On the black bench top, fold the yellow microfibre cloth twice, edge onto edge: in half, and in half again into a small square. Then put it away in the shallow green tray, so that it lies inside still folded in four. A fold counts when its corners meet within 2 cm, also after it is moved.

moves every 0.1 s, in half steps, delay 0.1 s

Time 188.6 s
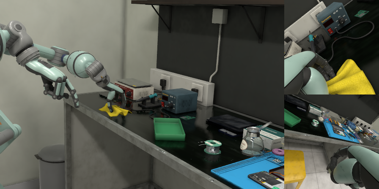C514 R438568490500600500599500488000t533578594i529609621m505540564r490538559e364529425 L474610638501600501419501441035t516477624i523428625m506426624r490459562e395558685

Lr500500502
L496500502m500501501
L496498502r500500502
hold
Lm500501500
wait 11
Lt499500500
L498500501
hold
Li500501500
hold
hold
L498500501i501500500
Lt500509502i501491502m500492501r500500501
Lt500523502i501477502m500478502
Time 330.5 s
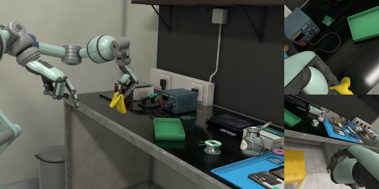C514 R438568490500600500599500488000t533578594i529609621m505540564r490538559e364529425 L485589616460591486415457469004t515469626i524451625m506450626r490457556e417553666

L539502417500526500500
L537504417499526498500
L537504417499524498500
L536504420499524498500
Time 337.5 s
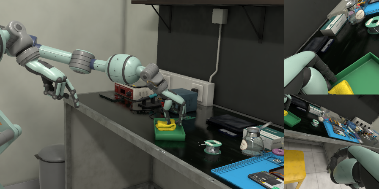C514 R438568490500600500599500488000t533578594i529609621m505540564r490538559e364529425 L536604582503600500400503501021t513475624i521435629m504444626r490457556e434553621

L492488501i501497501
L490482502i500499500
L488478503i500502500
L488472507i500499500
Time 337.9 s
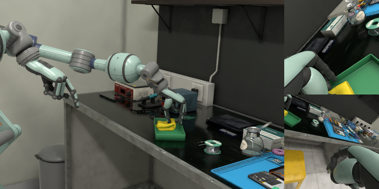C514 R438568490500600500599500488000t533578594i529609621m505540564r490538559e364529425 L536602582503600500400503501021t513475624i522434629m504444626r490457556e434552622

L486468512501500497500
L478468520
L470470527499500498500
L464478539
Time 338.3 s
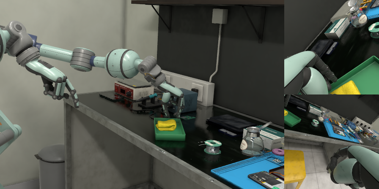C514 R438568490500600500599500488000t533578594i529609621m505540564r490538559e364529425 L533596586505600500400505501021t513475624i522434629m504444626r490457556e433552630

L459486543499500498500
L457492544
L462496539
L472496531
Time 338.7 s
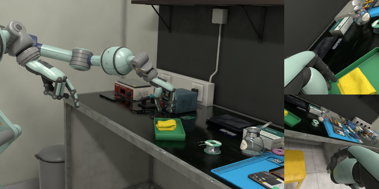C514 R438568490500600500599500488000t533578594i529609621m505540564r490538559e364529425 L526594594506600500400506501021t513475624i522434629m504444626r490457556e429554644

L480498519
L487498510
hold
Li500497500
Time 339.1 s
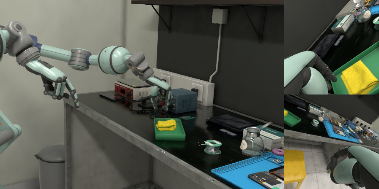C514 R438568490500600500599500488000t533578594i529609621m505540564r490538559e364529425 L523594597505600500400505501021t513475624i522434629m504444626r490457556e427554648

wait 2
L497498503500504500500i500497501
L497500508499510498500
L497502514498520496500
L496504517496528495500i500504500
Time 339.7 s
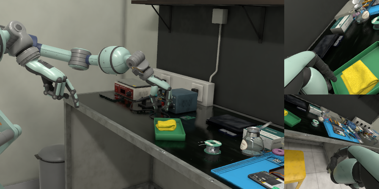C514 R438568490500600500599500488000t533578594i529609621m505540564r490538559e364529425 L523594598506600500400506506022t513475624i522432629m504444626r490457556e426555650

L496504521496532495500i500506499e495500509
L496506521496536495500i500504500
L497504523496536495500
L497506523496536495500i500501500
